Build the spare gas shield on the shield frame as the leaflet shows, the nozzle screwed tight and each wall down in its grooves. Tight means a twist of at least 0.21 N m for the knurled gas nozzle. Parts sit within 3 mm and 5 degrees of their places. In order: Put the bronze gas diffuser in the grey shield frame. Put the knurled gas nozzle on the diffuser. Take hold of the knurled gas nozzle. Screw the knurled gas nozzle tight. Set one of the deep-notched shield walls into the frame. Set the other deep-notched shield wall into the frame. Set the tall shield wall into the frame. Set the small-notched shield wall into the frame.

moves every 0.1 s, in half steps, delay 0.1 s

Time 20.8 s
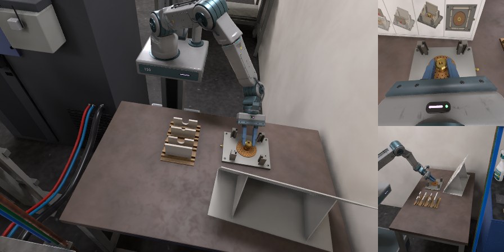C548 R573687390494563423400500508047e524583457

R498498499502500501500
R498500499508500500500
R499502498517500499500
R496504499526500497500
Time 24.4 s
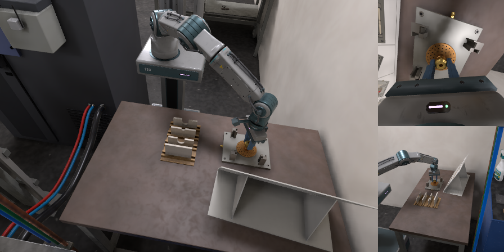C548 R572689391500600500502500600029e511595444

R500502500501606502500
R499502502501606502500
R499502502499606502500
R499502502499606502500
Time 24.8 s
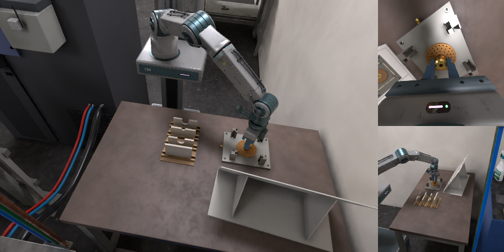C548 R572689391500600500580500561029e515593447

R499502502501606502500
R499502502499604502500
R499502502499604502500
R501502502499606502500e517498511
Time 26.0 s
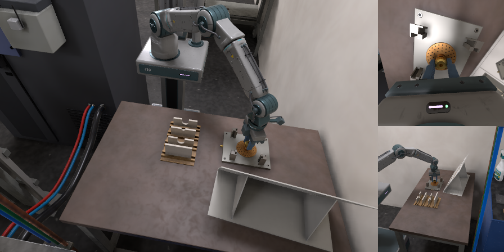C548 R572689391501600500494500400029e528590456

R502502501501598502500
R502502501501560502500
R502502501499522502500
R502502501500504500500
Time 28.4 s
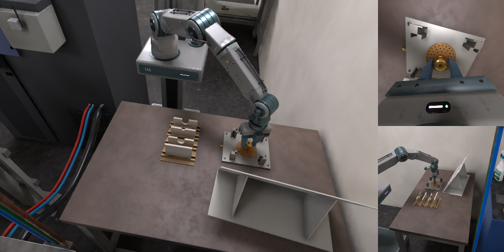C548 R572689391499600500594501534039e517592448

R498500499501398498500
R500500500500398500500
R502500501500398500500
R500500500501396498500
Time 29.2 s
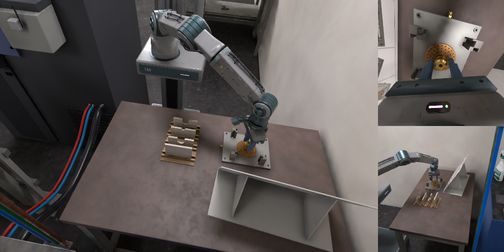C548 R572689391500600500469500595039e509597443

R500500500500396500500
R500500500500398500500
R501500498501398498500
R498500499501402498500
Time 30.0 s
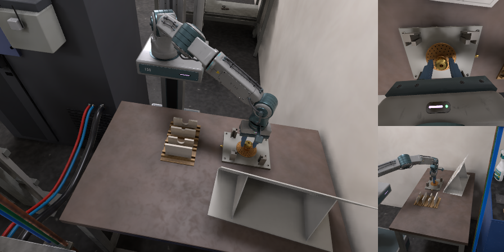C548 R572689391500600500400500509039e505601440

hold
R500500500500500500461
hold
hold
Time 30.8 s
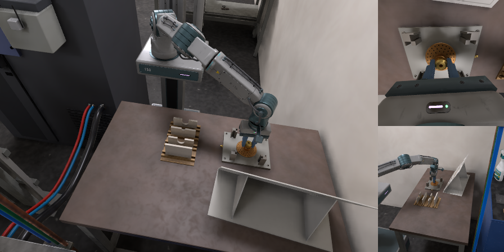C548 R572689391500600500405500530029e505601440

R500500500500602500500
R500500500499606502500
R500500500499606502500
R500500500499606502500
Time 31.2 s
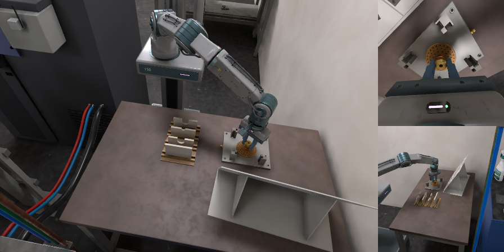C548 R572689391500600500455500589029e508598442

R500500500499606502500e514492508
R500500500499606502500
R500500500499606502500
R500500500501606502500
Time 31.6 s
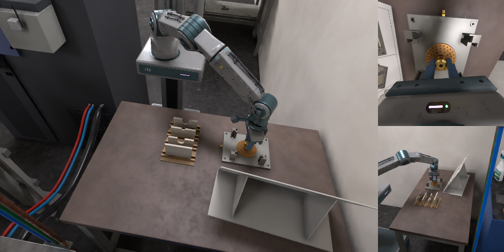C548 R572689391500600500522500598029e511595444

R500500500501606502500
R499500502499604502500
R499500502499606502500
R499500502501606502500
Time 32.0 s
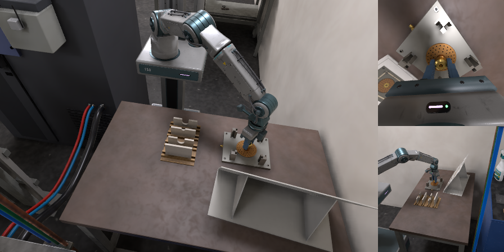C548 R572689391500600500585500553029e516592447

R499500502501606502500
R499500502499606502500
R499500502499606502500
R499500502501604502500e518500509
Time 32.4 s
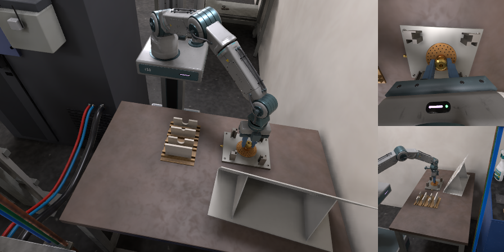C548 R572689391501600500594499467029e521591450

R499500502501604502500
R499500502501606502500
R499502502501606502500
R500502500501606502500
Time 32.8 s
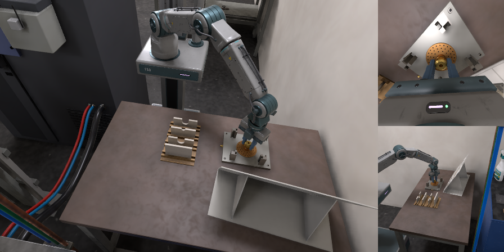C548 R572689391501600499543499410029e525590453

R500502500501606502500
R500502500501606502500
R500502500501606502500
R500502500501598502500
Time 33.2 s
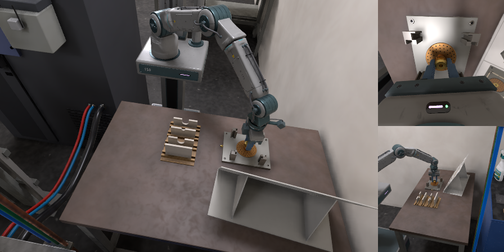C548 R572689391500600499475499403029e530590457

R500500500501562502500
hold
hold
hold
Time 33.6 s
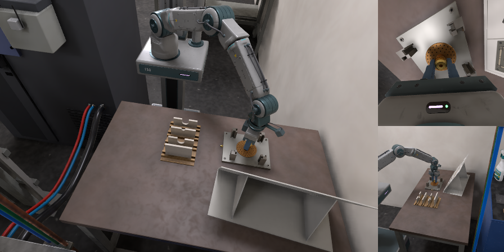C548 R572689391500600500449500414029e532591458

R500500500500500500510
hold
hold
R498500499
R498500499502476501500
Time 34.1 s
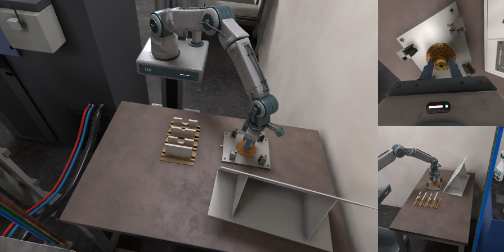C548 R572689391500600500451500413039e532591458

R498500499502436501500
R498500499500408500500
R499500502501398498500e474496482
R499500502501396498500
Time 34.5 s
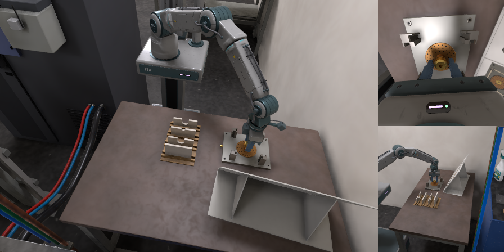C548 R572689391499600500507500400039e528590455

R498500499501396498500
R500500500501396498500
R502498501500398500500
R502500501500398500500
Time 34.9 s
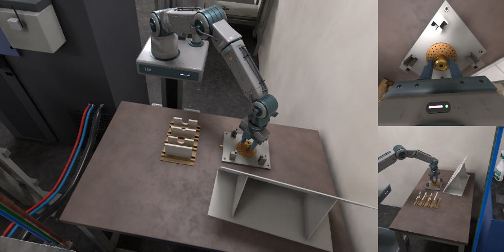C548 R572689391500600500581500441039e523590452

R502500501502396499500
R498500499502396499500
R498498499501398498500
R499498502500398500500
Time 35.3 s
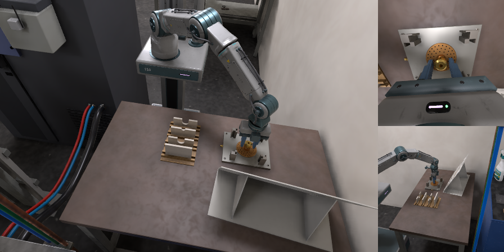C548 R572689391500600500599500515039e519592449

R499500502500396500500e477510485
R500500500501396498500
R498500499501398498500
R500500500501398498500
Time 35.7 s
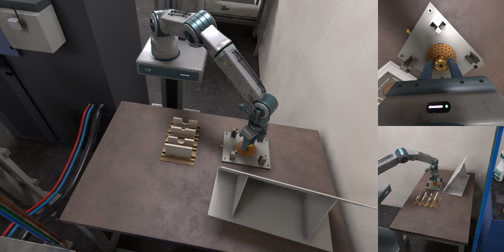C548 R572689391500600500560500580039e514594446

R500500500500398500500
R500500500500398500500
R500500500500396500500
R500500500501396498500
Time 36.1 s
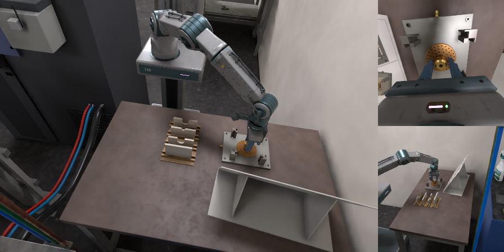C548 R572690391500600500487500599039e511596444

R500498500501398498500
R499498502500398500500
R500500500500396500500e479518487
R500502500501396498500
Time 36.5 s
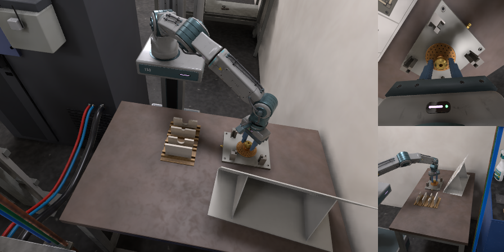C548 R572689391500600500428500569039e507599441

R498500499501398498500
R500500500500412500500
R500500500500440500500
R500500500500468500500
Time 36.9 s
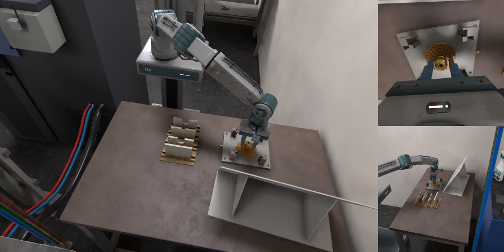C548 R572689391500600500401500514039e505602440

hold
hold
R500500500500500500461
hold
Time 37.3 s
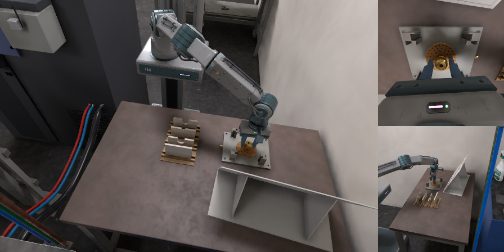C548 R572689391499600500400499508029e505602440

hold
hold
R500500500500508500500
R500500500500544500500
R500500500500584500500
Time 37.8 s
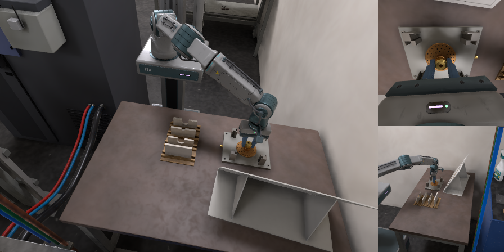C548 R572689391500600500402500522029e505601440

R500500500500602500500
R500500500499606502500
R500500500499606502500
R500500500499606502500e510492507
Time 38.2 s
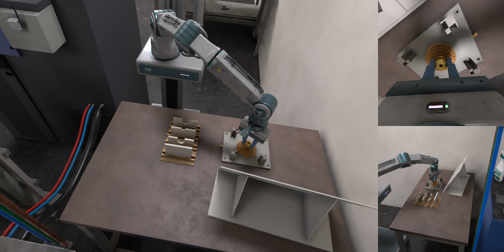C548 R572689391500600500446500584029e509598442

R500500500499606502500
R500500500499606502500
R500500500499606502500
R500500500499606502500
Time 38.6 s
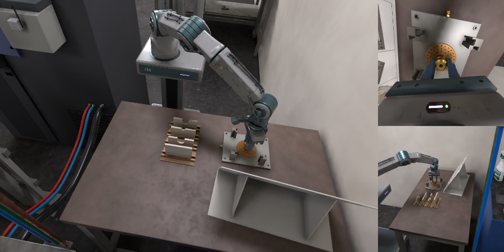C548 R572689391500600500512500599029e512596444

R500500500499606502500
R500500500499604502500
R500500500499604502500
R500500500499606502500
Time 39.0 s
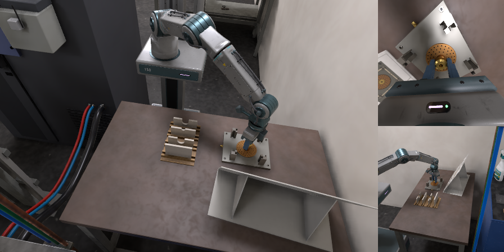C548 R572690391500600500585500553029e516593447

R500500500499606502500
R499500502499606502500
R499500502499606502500
R499500502499606502500e520496510
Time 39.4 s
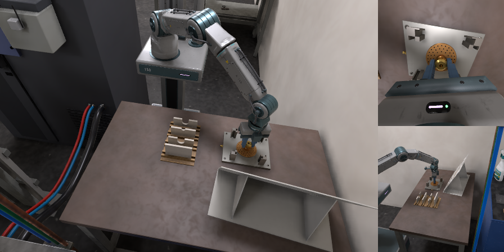C548 R572690391501600500597500476029e520591450

R499500502499606504500
R500500500499606502500
R500500500499606502500
R500500500501604502500
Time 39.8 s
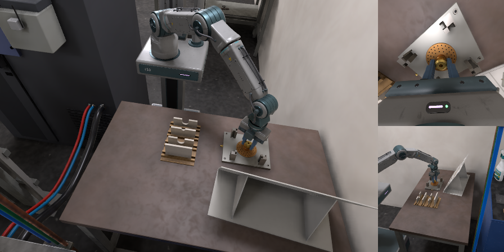C548 R572690391500600500559500419029e525590453

R500500500501604502500
R500500500499606502500
R500500500499606502500
R500500500500598500500
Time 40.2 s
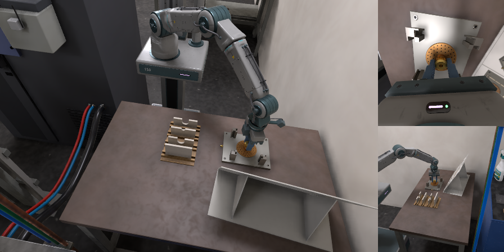C548 R572690391500600500475500403029e530591457

R500500500500562500500
hold
R500500500500504500500
hold
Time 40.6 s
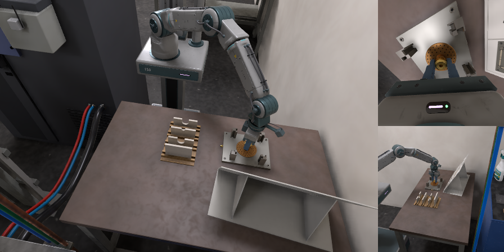C548 R572690391500600500450500414029e532591458

hold
R500500500500500500510
hold
hold
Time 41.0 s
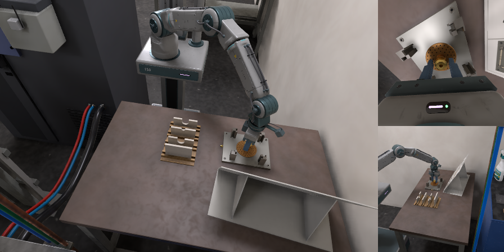C548 R572690391500600500449500414039e532591458

hold
R498500499500492500500
R498500499500456500500
R498500499500418500500
R498500499500400500500e474498482
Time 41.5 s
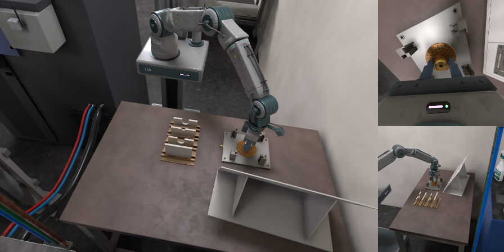C548 R572690391500600500479500402039e530591457

R500500500501398498500
R500498500501398498500
R500498500501396498500
R501500502500396500500
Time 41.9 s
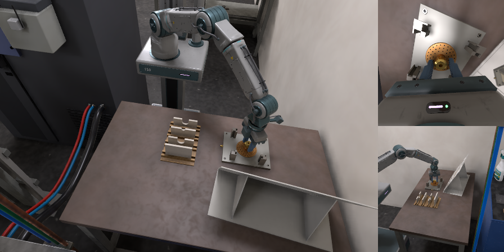C548 R572690391500600500544500410039e524590453

R499500502500398500500
R500500500502398501500
R500500500502396499500
R500500500501396498500
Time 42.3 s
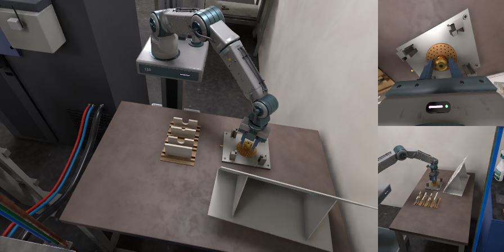C548 R572690391500600500597500477039e521592450

R500498500501398498500
R500498500500398500500
R498500499500398500500
R499500502501396498500
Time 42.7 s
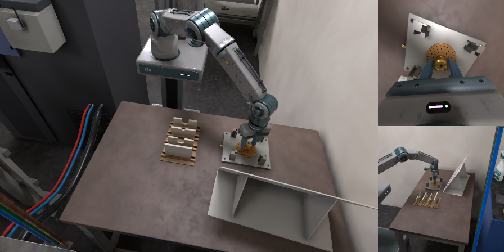C548 R572690391500600500591500542039e516593447

R500500500501396498500e476514482
R500500500500398500500
R500500500500398500500
R500500500500396500500
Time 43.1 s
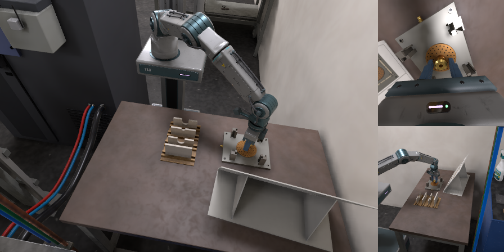C548 R572690391500600500535500594039e512595444

R500500500501396498500
R498500499501398498500
R499498502500398500500
R500500500500396500500
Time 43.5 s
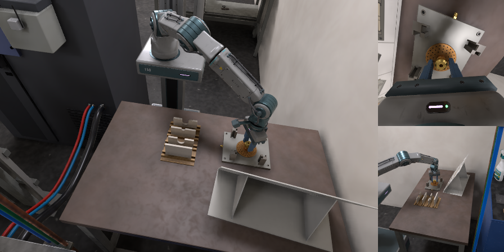C548 R572690391500600500451500587039e509598442

R500500500500396500500
R498500499501398498500e481518486
R500500500501402498500
R500500500500426500500
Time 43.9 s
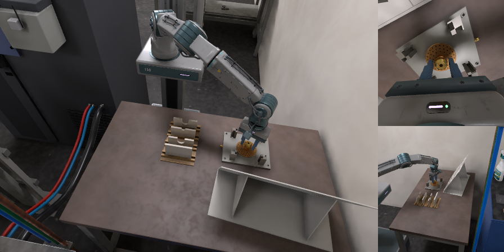C548 R572690391500600500404500529039e505601440

R500498500500456500500
R500500500500480500500
R498502499500494500500
hold
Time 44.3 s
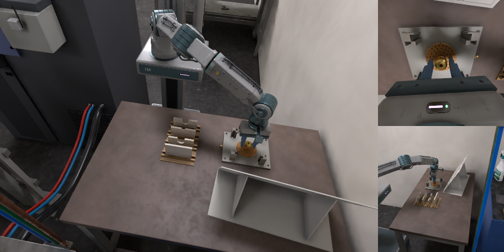C548 R572690391500600500400500508039e505602439

R499498502500500500461
R500498500
hold
hold
